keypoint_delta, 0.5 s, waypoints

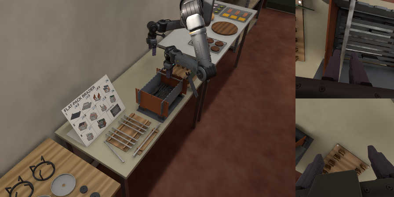R 32 1155 1754, 0 100 0, -28 0 96, 94. L 155 1190 1484, 0 100 0, -55 0 -83, 22. Base. Camera 1389, 0 69 72, 100 0 0

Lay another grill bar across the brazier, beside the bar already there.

R500500500 L385466364487494479486503478 B500500500
